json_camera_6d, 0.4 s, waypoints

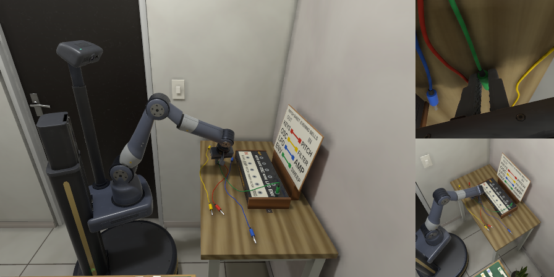R 58 126 1237, -14 57 81, -97 7 -22, 13. Base. Camera 696, 3 -89 -46
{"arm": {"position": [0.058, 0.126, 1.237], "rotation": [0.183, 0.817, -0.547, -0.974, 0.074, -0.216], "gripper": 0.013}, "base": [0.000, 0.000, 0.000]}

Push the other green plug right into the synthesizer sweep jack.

{"arm": {"position": [0.093, 0.070, 1.180], "rotation": [0.402, 0.558, -0.726, -0.915, 0.268, -0.301], "gripper": 0.000}, "base": [0.000, 0.000, 0.000]}
